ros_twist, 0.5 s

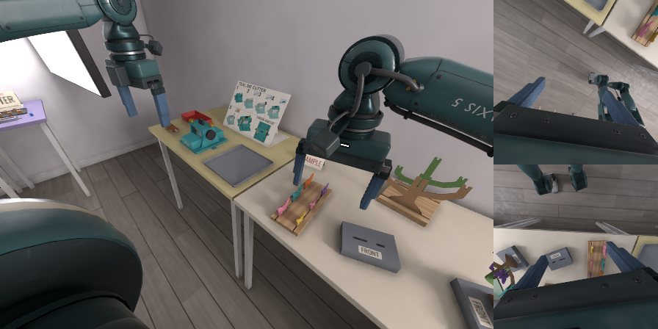R 413 49 323, 0 0 -100, 0 100 0, 110. L 368 475 393, 0 0 -100, 0 -100 0, 110. Base. Head 31 36. Camera 104 44 574, 70 41 -59, 51 -86 0

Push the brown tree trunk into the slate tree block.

right_twist: {linear: {x: 0.000, y: 0.000, z: 0.000}, angular: {x: 0.00, y: 0.00, z: 0.00}}
right_gripper: {position: 0.110}
left_twist: {linear: {x: 0.000, y: 0.000, z: 0.000}, angular: {x: 0.00, y: 0.00, z: 0.00}}
left_gripper: {position: 0.110}
cmd_vel: {linear: {x: 0.114, y: -0.112}, angular: {z: 0.625}}
head: {pan: 0.00, tilt: 0.00}
